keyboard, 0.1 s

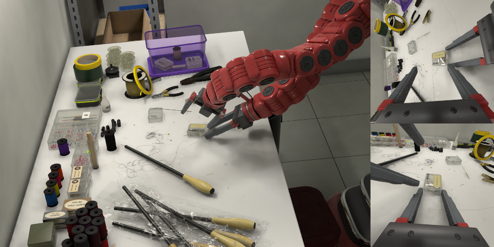R -16 1034 1642, -86 49 16, 18 0 98, 49. L -51 963 1608, -38 75 55, 83 54 -16, 80. Camera 1047, -5 52 85, 100 9 0

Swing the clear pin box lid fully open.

R> d1 f1 w1 x9
